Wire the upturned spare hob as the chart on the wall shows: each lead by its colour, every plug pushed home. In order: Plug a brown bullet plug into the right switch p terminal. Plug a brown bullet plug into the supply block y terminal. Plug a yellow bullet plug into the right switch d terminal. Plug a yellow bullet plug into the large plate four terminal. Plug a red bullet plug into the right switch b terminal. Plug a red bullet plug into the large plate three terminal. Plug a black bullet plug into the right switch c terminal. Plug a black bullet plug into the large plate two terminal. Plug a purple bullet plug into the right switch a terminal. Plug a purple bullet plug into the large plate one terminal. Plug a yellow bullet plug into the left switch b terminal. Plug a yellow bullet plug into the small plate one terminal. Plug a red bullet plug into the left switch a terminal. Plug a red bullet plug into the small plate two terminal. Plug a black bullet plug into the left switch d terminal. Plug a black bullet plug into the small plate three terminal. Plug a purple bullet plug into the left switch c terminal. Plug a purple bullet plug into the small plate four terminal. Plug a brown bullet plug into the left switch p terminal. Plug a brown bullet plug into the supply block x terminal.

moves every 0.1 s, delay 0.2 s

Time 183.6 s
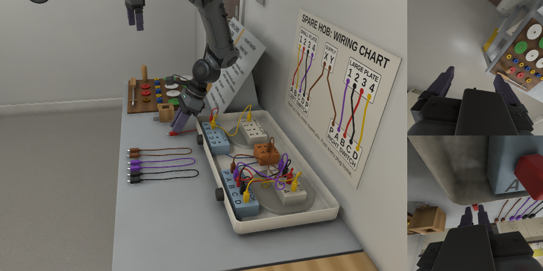C533 R481640480453587487527500404017e504521444 L430593621500600500549500413094e347548588

R499502500
hold
R500500500500500500483
R500500500
hold
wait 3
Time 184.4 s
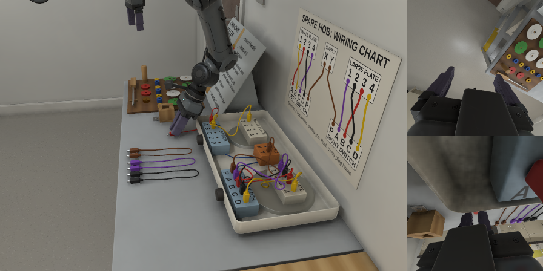C533 R481642480454588486528500404017e504523445 L430593621500600500549500413094e347548588

hold
hold
R496494499500501500500
R491489498500502500500
R484492496500503500500
R479497495501504500500
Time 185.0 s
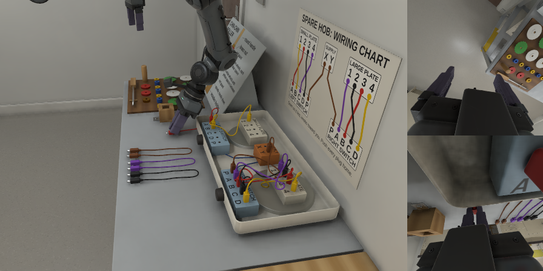C533 R480640480454588487527500404011e504522444 L430593621500600500549500413094e347548588

R480502496501504500500
R484505496500504500500
R490507498
R496507499500500500510
R499504500500500500506
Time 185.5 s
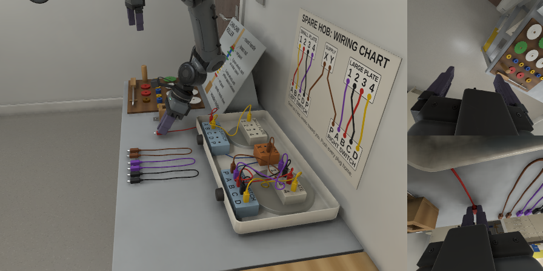C533 R470640477453588490520500402011e501520439 L430593621500600500549500413094e347548587

R500501500
hold
hold
hold
hold
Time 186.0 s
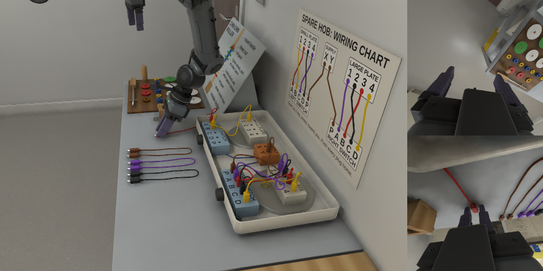C533 R470642477453588490520500402018e500521440 L430593621500600500549500413094e347548588

hold
R505492502498500510500
R510484503496500520500
R513482505496500520500
R509484504496499517500e516509528
R505491502497500510500e512505520
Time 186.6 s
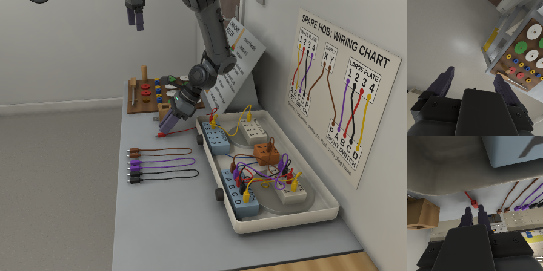C533 R473637478438577488520501402017e503523444 L430593621500600500549500413094e347548588

R503497502499500503500
hold
hold
hold
hold
